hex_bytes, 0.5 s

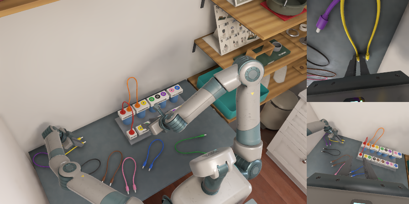R 13 1156 789, -43 76 48, 74 0 67, 39. L -388 1542 895, 41 86 29, -58 0 82, 13. Base. Camera 1559, 3 78 62, 100 -3 0

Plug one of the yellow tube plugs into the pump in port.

800800800800800800B117037FF63282C87C84AFF7800800800
